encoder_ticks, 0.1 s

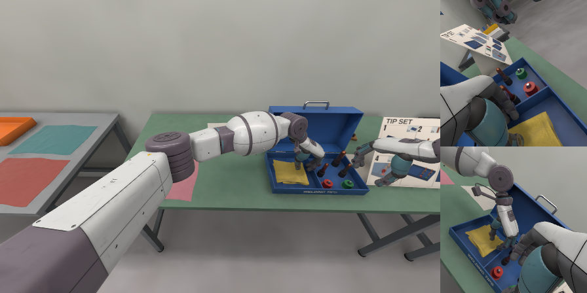R joints 138 102 -118 124 -101 53 -172, 530 -485 212, 0 0 -100, 95 30 0, 55, tips 21 20 153, 30 95 154, 6 96 155. L joints 92 -5 -85 63 85 -52 -28, 679 -382 55, 1 -1 -100, 0 100 -1, 30, tips 22 -34 153, 30 -82 155, 5 -86 156. Torso joints 479. Base. Head 0 44. Camera 199 0 646, 72 0 -69, 0 -100 0
3615,3205,703,3463,899,2646,91,55,21,20,153,30,95,154,6,96,155,3096,1987,1079,2763,3011,1456,1725,30,22,-34,153,30,-82,155,5,-86,156,479,0,0,2048,2048,2548

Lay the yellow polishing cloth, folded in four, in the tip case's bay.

3616,3205,704,3464,899,2647,92,56,22,20,153,30,96,154,6,96,154,3120,1990,1067,2772,3035,1453,1736,30,21,-34,153,30,-83,155,5,-85,155,479,0,0,2048,2048,2548
